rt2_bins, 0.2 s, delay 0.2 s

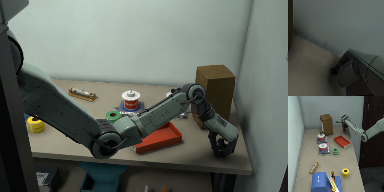R 329 -632 913, 0 0 -100, -35 -94 0, 3, tips 19 40 148, 21 72 150, 8 52 85, -13 48 75. Base. Camera -583 -326 1668, 87 -2 -50, -1 -100 1

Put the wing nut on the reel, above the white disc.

0 128 128 130 128 128 129 255 128 128 128 128 128 128 128 128 127 128 128 127 128 128 128
